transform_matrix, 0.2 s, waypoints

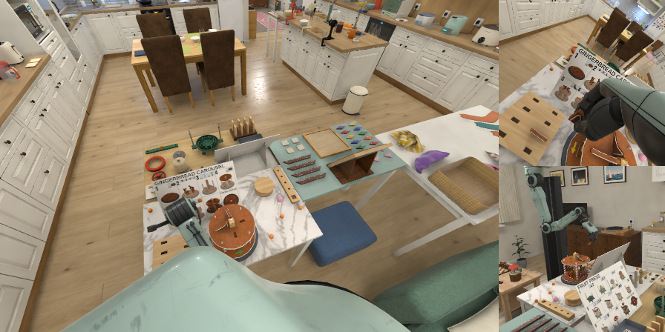R 54 485 270, -12 -13 -98, 29 94 -16, 4, tips 19 44 148, 31 67 150, 7 66 150, -13 51 68. Base. Head 54 50. Camera 75 63 1038, 38 52 -77, 81 -59 0
matrix: -0.951 0.286 -0.120 0.054 0.301 0.944 -0.133 0.485 0.076 -0.162 -0.984 0.270; gripper: 0.004; thumb: 0.019 0.044 0.148; index: 0.031 0.067 0.150; middle: 0.007 0.066 0.150; ring: -0.013 0.051 0.068
base: 0.000 0.000 0.000
head: 0.938 0.873

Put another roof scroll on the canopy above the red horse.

matrix: -0.952 0.275 -0.136 0.107 0.293 0.945 -0.143 0.466 0.089 -0.176 -0.980 0.283; gripper: 0.000; thumb: 0.023 0.071 0.137; index: 0.028 0.053 0.144; middle: 0.007 0.052 0.142
